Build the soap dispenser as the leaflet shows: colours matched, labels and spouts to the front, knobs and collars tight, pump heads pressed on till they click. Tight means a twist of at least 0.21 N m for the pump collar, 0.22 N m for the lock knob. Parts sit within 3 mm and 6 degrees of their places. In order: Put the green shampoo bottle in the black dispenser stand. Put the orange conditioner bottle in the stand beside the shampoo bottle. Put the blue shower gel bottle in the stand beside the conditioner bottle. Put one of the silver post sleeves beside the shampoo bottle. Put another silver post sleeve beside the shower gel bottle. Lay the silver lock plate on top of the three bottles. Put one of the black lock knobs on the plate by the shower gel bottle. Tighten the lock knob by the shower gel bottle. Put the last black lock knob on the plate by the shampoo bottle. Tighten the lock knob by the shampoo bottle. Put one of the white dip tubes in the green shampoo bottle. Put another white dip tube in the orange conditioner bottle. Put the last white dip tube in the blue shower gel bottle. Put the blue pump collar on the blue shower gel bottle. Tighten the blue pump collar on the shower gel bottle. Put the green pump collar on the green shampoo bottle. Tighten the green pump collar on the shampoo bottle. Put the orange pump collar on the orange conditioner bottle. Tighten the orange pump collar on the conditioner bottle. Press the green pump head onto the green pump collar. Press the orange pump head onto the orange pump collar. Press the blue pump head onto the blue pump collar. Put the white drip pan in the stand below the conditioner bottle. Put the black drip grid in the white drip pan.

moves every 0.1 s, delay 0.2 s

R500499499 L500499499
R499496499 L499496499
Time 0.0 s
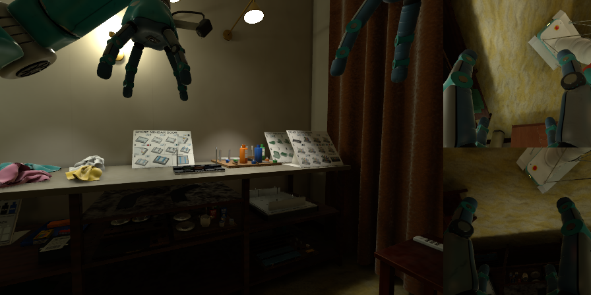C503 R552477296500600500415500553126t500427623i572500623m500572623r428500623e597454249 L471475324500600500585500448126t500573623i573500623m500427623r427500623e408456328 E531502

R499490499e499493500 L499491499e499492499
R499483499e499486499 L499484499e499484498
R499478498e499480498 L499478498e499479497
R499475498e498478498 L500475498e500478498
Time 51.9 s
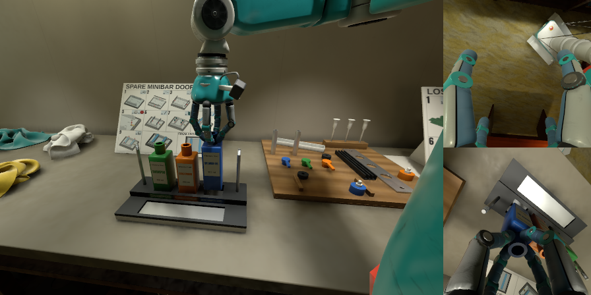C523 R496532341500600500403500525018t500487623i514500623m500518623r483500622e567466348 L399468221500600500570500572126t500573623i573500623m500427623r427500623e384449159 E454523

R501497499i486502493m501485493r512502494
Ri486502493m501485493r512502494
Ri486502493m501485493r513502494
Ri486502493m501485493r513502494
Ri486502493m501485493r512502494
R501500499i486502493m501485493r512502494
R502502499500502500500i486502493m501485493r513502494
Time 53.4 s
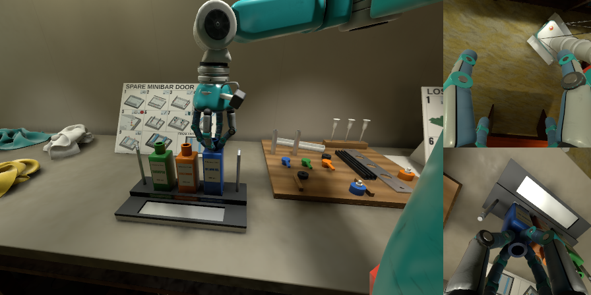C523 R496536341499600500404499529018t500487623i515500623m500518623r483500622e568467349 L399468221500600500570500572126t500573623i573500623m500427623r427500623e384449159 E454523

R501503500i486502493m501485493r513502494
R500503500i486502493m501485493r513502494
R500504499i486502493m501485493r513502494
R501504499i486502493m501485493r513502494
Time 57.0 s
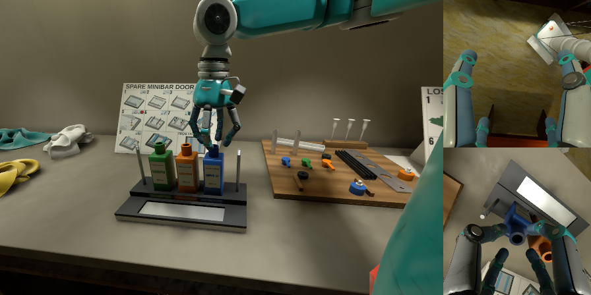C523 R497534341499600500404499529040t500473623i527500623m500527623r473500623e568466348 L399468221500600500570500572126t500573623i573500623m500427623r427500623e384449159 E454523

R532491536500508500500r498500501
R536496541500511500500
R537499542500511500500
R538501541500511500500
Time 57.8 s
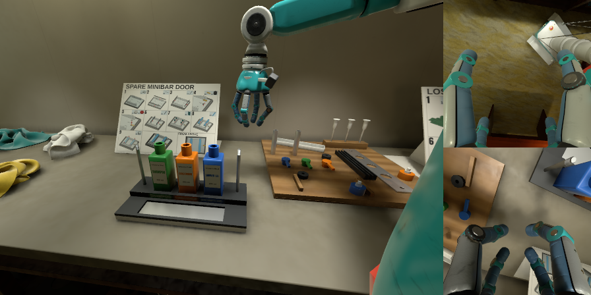C523 R522530370499600500414499551036t500475623i524500623m500524623r475500623e588461342 L399468221500600500570500572126t500573623i573500623m500427623r427500623e384449159 E454523

R536506541501511500500e501502500
R535506540501511500500e498505502
R533508537500511500500e494508504
R526509529500507500500
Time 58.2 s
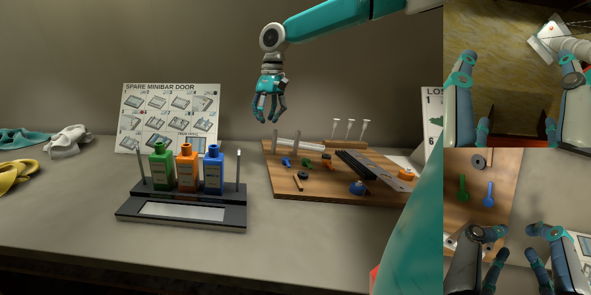C523 R538533389499600500424500565036t500475623i524500623m500524623r475500623e590462341 L399468221500600500570500572126t500573623i573500623m500427623r427500623e384449159 E454523

R517509519501503500500
R508504509
R503500502
hold
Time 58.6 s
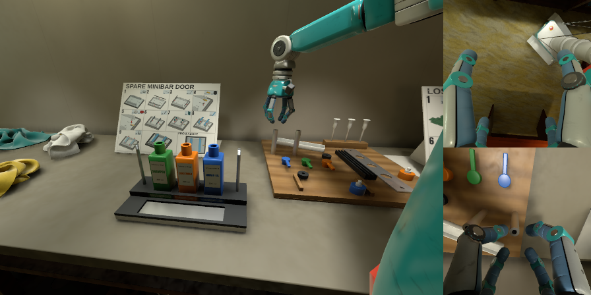C523 R550537402499600500431500573036t500475623i524500623m500524623r475500623e587465342 L399468221500600500570500572126t500573623i573500623m500427623r427500623e384449159 E454523

hold
R500507500
R500515500
R500518500
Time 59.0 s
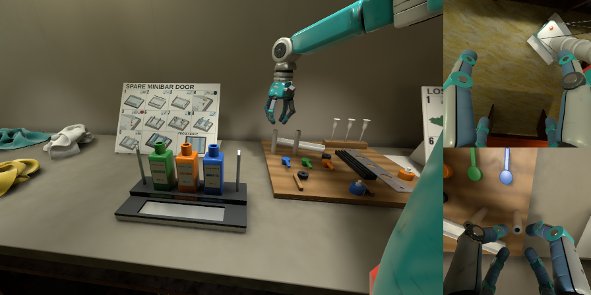C523 R550538403499600500431499573036t500475623i524500623m500524623r475500623e587465342 L399468221500600500570500572126t500573623i573500623m500427623r427500623e384449159 E454523

R500517500
R500514499
R500511499
hold
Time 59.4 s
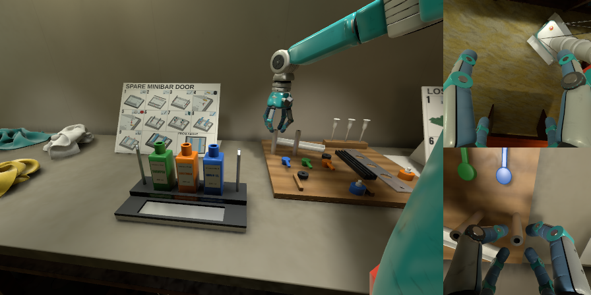C523 R550545403499600500431499573036t500475623i524500623m500524623r475500623e586469343 L399468221500600500570500572126t500573623i573500623m500427623r427500623e384449159 E454523

hold
hold
Rt500504500i496500500m500497500r505500500
Rt500505500i495500500m500496500
Rt500505500i495500500m500496500r506500500
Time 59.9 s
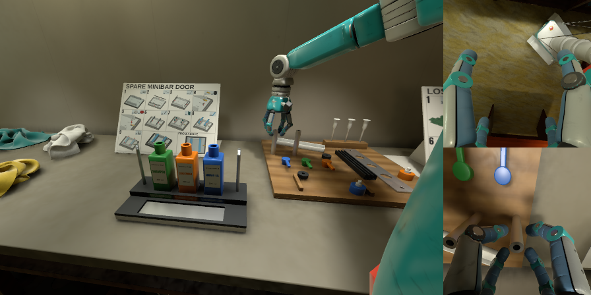C523 R550549403499600500431499573036t500475623i524500623m500524623r475500623e585471344 L399468221500600500570500572126t500573623i573500623m500427623r427500623e384449159 E454523

Rt500505500i495500500m500496500r506500500
Rt500505500i495500500m500496500r506500500
Rt500505500i494500500m500496500r506500500
Rt500505500i494500499m500496500r506500499
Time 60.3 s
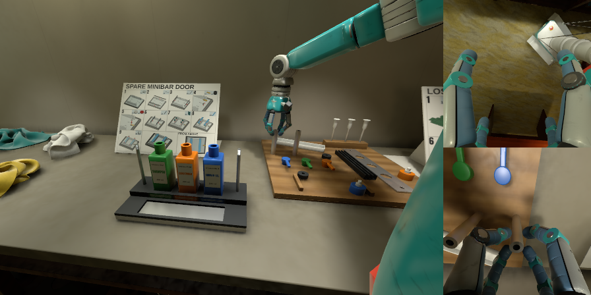C523 R550548403499600500431499573025t500482623i519500623m500520623r482500624e585471344 L399468221500600500570500572126t500573623i573500623m500427623r427500623e384449159 E454523

Rt500505500i494500499m500496500r506500499
Rt500505500i499500499m500495500r501500499
Rt500500499
Rt500502499i496500498m500498499r504500498
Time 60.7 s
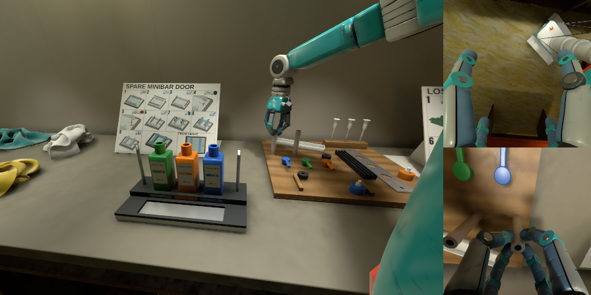C523 R550548403499600500431499573015t500487624i514500624m500516623r486500624e585470344 L399468221500600500570500572126t500573623i573500623m500427623r427500623e384449159 E454523

Rt500507496i489500495m500492495r511500495
Rt500512494i484500492m500486492r517500492
R501497499t500512493i483500491m500484491r518500490
R501486499t500511494m500485492r517500491
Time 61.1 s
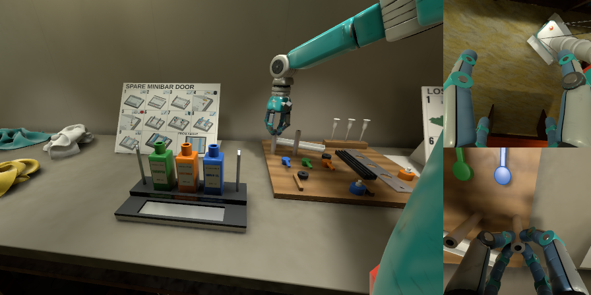C523 R550548403499600500431499573013t500488623i513500623m500514623r487500623e585470344 L399468221500600500570500572126t500573623i573500623m500427623r427500623e384449159 E454523

R497474498
R481473490500501500500
R464479480
R455482475500501499500
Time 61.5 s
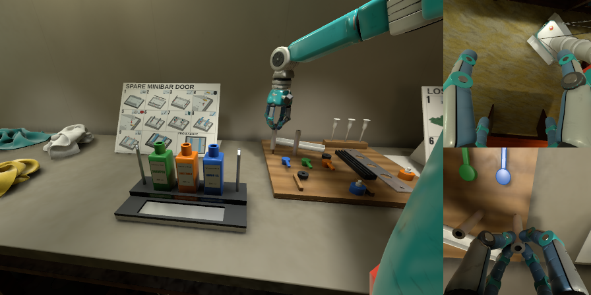C523 R549542402499600501432499573012t500489623i513500623m500514622r488500623e586468343 L399468221500600500570500572126t500573623i573500623m500427623r427500623e384449159 E454523

R452483474e487493504
R451484474500501500500e482494506
R452484474499502501500
R452485473
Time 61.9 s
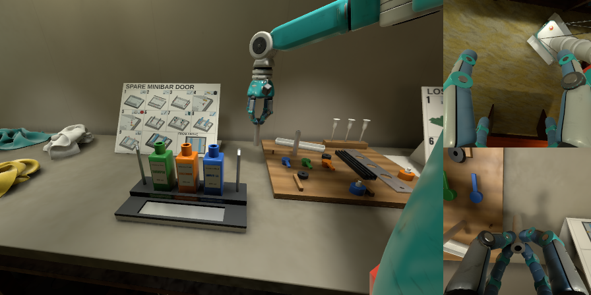C523 R529535391500600501433500574012t500489623i513500623m500514622r488500623e583465344 L399468221500600500570500572126t500573623i573500623m500427623r427500623e384449159 E454523

R451484473500501500500
R452484473500501500500
R452484473500501500500
R452484474500501500500
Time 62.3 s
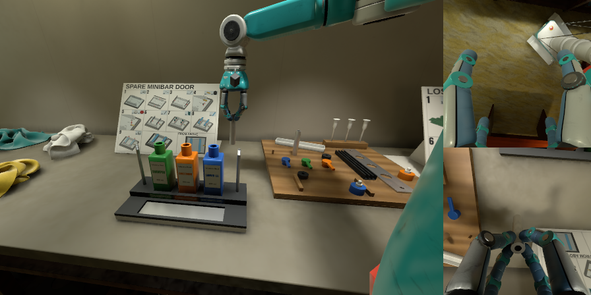C523 R507529380500600500434500575012t500489623i513500623m500514622r488500623e573465347 L399468221500600500570500572126t500573623i573500623m500427623r427500623e384449159 E454523

R451484474500501500500e460496503
R451484473500502500500
R452484473
R452484473500501501500 L501499499
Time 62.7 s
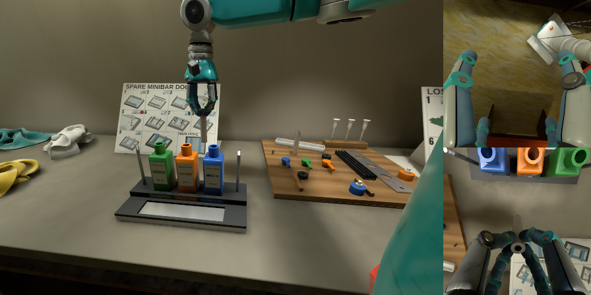C523 R485523369500600500436500577012t500489623i513500623m500514622r488500623e557465349 L399469221500600500570500572126t500573623i573500623m500427623r427500623e384449159 E454523

R452484474500501501500
R453485474
R456485475500501500500e457492486
R465487480e465493487
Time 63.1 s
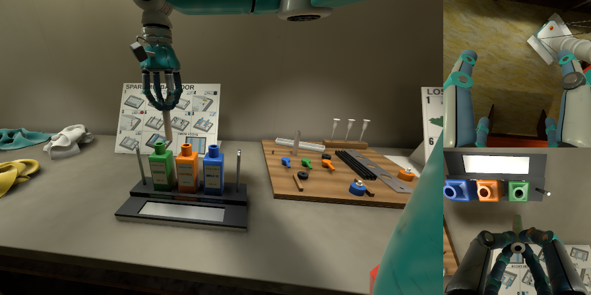C523 R464517357500600500437500578012t500489623i513500623m500514622r488500623e538464348 L399469221500600500570500572126t500573623i573500623m500427623r427500623e384449159 E454523

R476490486
R489494493
R498498497
hold
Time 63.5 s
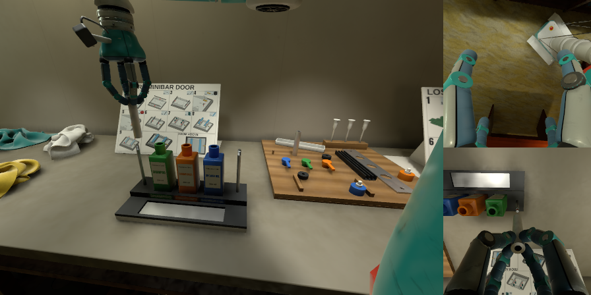C523 R451513350500600500438500578012t500489623i513500623m500514622r488500623e523461342 L399469221500600500570500572126t500573623i573500623m500427623r427500623e384449159 E454523

hold
R501498499500501500500
R501498497
R501499495
R501499494
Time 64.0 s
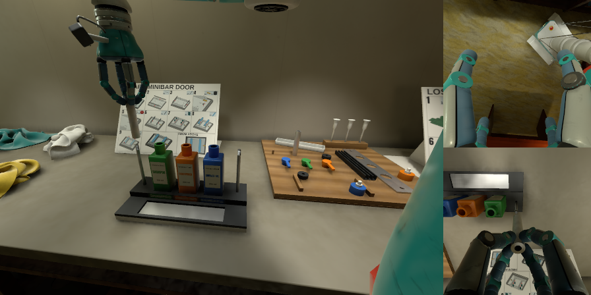C523 R450513350500600500438500579012t500489623i513500623m500514622r488500623e522462342 L399469221500600500570500572126t500573623i573500623m500427623r427500623e384449159 E454523

R502500495
R501502497
R501503499
R501504499
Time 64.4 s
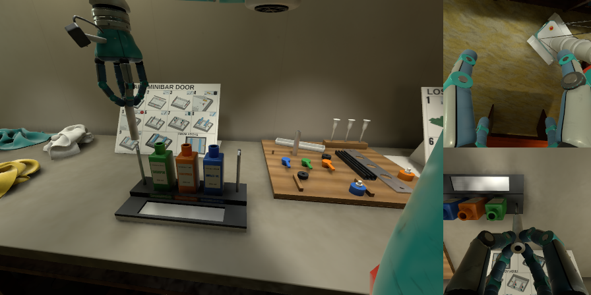C523 R450513348500600500438500579012t500489623i513500623m500514622r488500623e522462342 L399469221500600500570500572126t500573623i573500623m500427623r427500623e384449159 E454523

R501504499
R500503499
R500503499
R500504500
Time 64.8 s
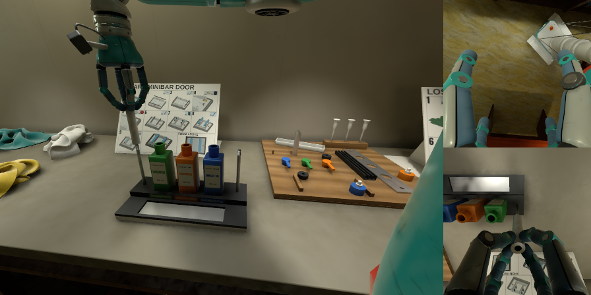C523 R450516347500600500438500579012t500489623i513500623m500514622r488500623e523463342 L399469221500600500570500572126t500573623i573500623m500427623r427500623e384449159 E454523

R501504500
hold
hold
hold
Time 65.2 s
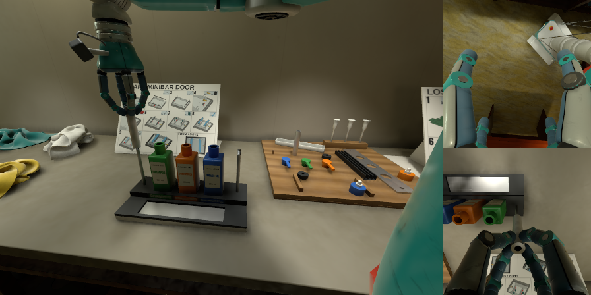C523 R450518347500600500438500579012t500489623i513500623m500514622r488500623e522464342 L399469221500600500570500572126t500573623i573500623m500427623r427500623e384449159 E454523

R500510499
R500523499
R500533499
R500537500
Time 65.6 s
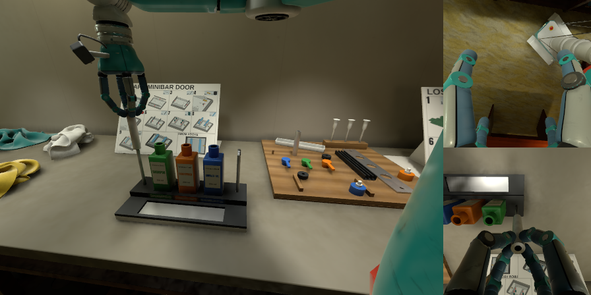C523 R450521348500600500438500579012t500489623i513500623m500514622r488500623e522466343 L399469221500600500570500572126t500573623i573500623m500427623r427500623e384449159 E454523

R500537499e498517499
R500532500i484499492r517499490
R500524500
R500516500
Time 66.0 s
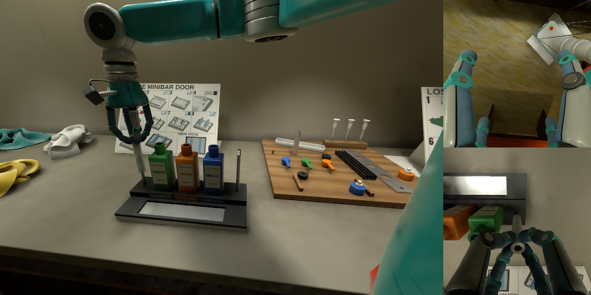C523 R450537347500600500438500579012t500488623i513500623m500513622r488500623e521474342 L399469221500600500570500572126t500573623i573500623m500427623r427500623e384449159 E454523

R500507500
hold
Ri484499492r517499491
Ri484499492r517499491
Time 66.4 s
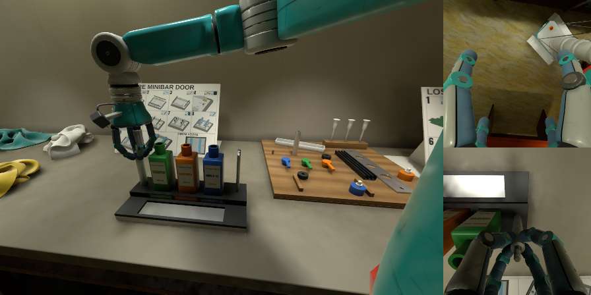C523 R450545347500600500438500579012t500488623i513500623m500513622r488500623e521478342 L399469221500600500570500572126t500573623i573500623m500427623r427500623e384449159 E454523

R500498500t500508496i488499494m500489494r513499493
Rt500503499i496500498m500496498r505500498
R500499500t500499500i501500500m500501500r499500500
Rt500498500i502500500m500502500r498500500
R500499500t500497500i503500500m500503500r497500500
Rt500496500i504500500m500504500r496500500
Rt500491500i508500500m500507501r492500500
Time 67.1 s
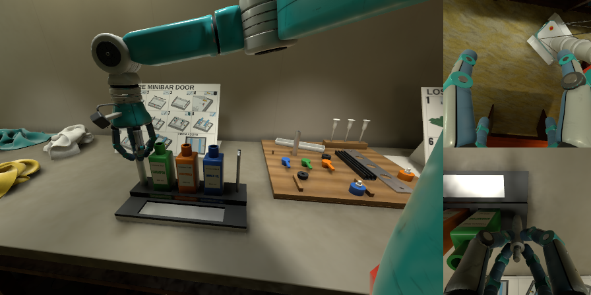C523 R450545347500600500438500579016t500486623i515500623m500515622r486500623e521478342 L399469221500600500570500572126t500573623i573500623m500427623r427500623e384449159 E454523

Rt500493500
hold
Ri502500500
hold
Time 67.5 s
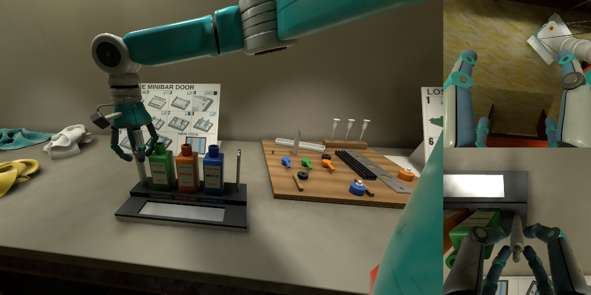C523 R450545347500600500438500579030t500478623i522500623m500521623r479500623e521478342 L399469221500600500570500572126t500573623i573500623m500427623r427500623e384449159 E454523

hold
R501496499
R501494499
R500491500
R500485500
R501481500
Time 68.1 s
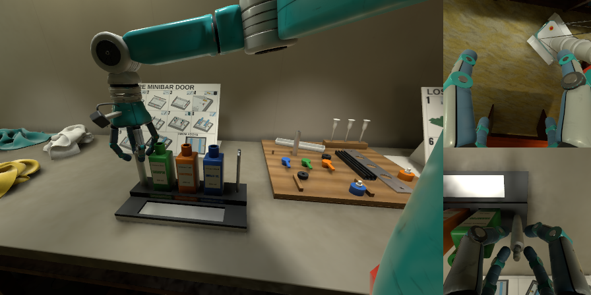C523 R450545347500600500438500579032t500477623i523500623m500522623r477500623e521478342 L399469221500600500570500572126t500573623i573500623m500427623r427500623e384449159 E454523

R501487499
hold
R500498499
hold
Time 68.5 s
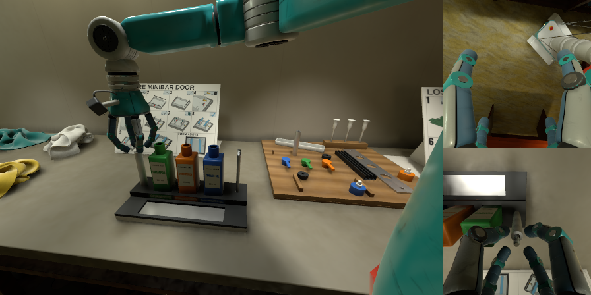C523 R450539347500600500438500579032t500477623i523500623m500522623r477500623e522475342 L399469221500600500570500572126t500573623i573500623m500427623r427500623e384449159 E454523

R501496499t500498500i502500500m500503500r498500500
R504485500
R509472503m500502500
R521465509
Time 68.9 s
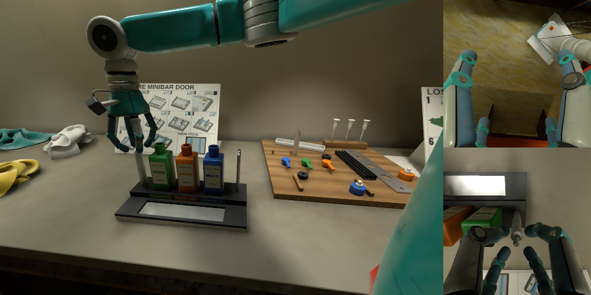C523 R450539347500600500438500579032t500477623i523500623m500523623r477500623e522475342 L399469221500600500570500572126t500573623i573500623m500427623r427500623e384449159 E454523

R535465514e534478512 Le500501500
R546473519
R551483522
R554492523
